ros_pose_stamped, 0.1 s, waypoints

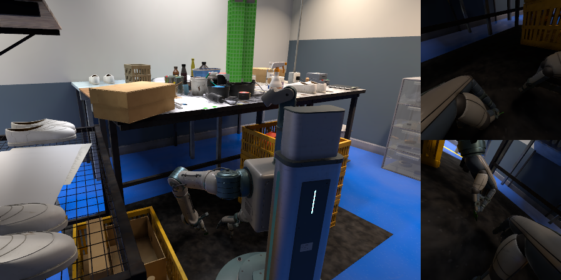R 489 81 29, 7 17 -98, 79 60 15, 59, tips 15 -5 122, 16 100 119, 6 36 86, -9 31 78, -18 32 70. L 517 197 40, -9 -44 -89, -100 6 7, 0, tips 17 -43 122, 17 -55 121, 6 -35 82, -9 -31 76, -18 -31 67. Camera -800 504 1083, 92 -23 -32, -24 -97 1
right_pose: {position: {x: 0.4885, y: 0.0808, z: 0.0290}, orientation: {x: -0.440, y: -0.894, z: -0.089, w: 0.006}}
right_gripper: {position: 0.0587}
right_thumb: {thumb_x: 0.0152, thumb_y: -0.0055, thumb_z: 0.1224}
right_index: {index_x: 0.0158, index_y: 0.1003, index_z: 0.1195}
right_middle: {middle_x: 0.0064, middle_y: 0.0362, middle_z: 0.0864}
right_ring: {ring_x: -0.0086, ring_y: 0.0313, ring_z: 0.0781}
right_little: {little_x: -0.0182, little_y: 0.0320, little_z: 0.0701}
left_pose: {position: {x: 0.5167, y: 0.1967, z: 0.0402}, orientation: {x: 0.673, y: -0.702, z: 0.134, w: 0.190}}
left_gripper: {position: 0.0000}
left_thumb: {thumb_x: 0.0173, thumb_y: -0.0431, thumb_z: 0.1223}
left_index: {index_x: 0.0169, index_y: -0.0548, index_z: 0.1207}
left_middle: {middle_x: 0.0063, middle_y: -0.0351, middle_z: 0.0824}
left_ring: {ring_x: -0.0088, ring_y: -0.0308, ring_z: 0.0757}
left_little: {little_x: -0.0178, little_y: -0.0311, little_z: 0.0670}

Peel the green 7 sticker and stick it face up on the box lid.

right_pose: {position: {x: 0.4908, y: 0.0869, z: 0.0323}, orientation: {x: -0.458, y: -0.881, z: -0.114, w: 0.026}}
right_gripper: {position: 0.0547}
right_thumb: {thumb_x: 0.0153, thumb_y: -0.0012, thumb_z: 0.1218}
right_index: {index_x: 0.0158, index_y: 0.0967, index_z: 0.1204}
right_middle: {middle_x: 0.0062, middle_y: 0.0360, middle_z: 0.0864}
right_ring: {ring_x: -0.0087, ring_y: 0.0307, ring_z: 0.0771}
right_little: {little_x: -0.0178, little_y: 0.0317, little_z: 0.0695}
left_pose: {position: {x: 0.5167, y: 0.1968, z: 0.0398}, orientation: {x: 0.674, y: -0.701, z: 0.127, w: 0.194}}
left_thumb: {thumb_x: 0.0152, thumb_y: -0.0477, thumb_z: 0.1205}
left_index: {index_x: 0.0170, index_y: -0.0518, index_z: 0.1200}
left_middle: {middle_x: 0.0069, middle_y: -0.0343, middle_z: 0.0802}
left_ring: {ring_x: -0.0089, ring_y: -0.0300, ring_z: 0.0727}
left_little: {little_x: -0.0169, little_y: -0.0310, little_z: 0.0654}
